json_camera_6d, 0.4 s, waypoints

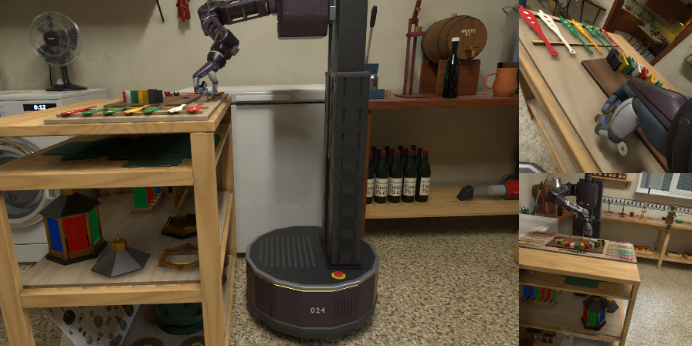R -173 -247 1216, 9 99 11, -90 13 -42, 1, tips 15 26 91, 16 42 92, 5 36 62, -8 34 56, -18 33 51. Base. Camera 944, -2 -96 -27
{"arm": {"position": [-0.173, -0.247, 1.216], "rotation": [0.430, 0.061, -0.901, -0.898, 0.133, -0.420], "gripper": 0.001, "thumb": [0.015, 0.026, 0.091], "index": [0.016, 0.042, 0.092], "middle": [0.005, 0.036, 0.062], "ring": [-0.008, 0.034, 0.056], "little": [-0.018, 0.033, 0.051]}, "base": [0.000, 0.000, 0.000]}

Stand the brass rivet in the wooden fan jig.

{"arm": {"position": [-0.172, -0.252, 1.214], "rotation": [0.430, 0.061, -0.901, -0.898, 0.133, -0.419], "gripper": 0.000, "thumb": [0.014, 0.031, 0.090], "index": [0.016, 0.040, 0.090], "middle": [0.005, 0.036, 0.061], "ring": [-0.008, 0.034, 0.055], "little": [-0.017, 0.033, 0.050]}, "base": [0.000, 0.000, 0.000]}
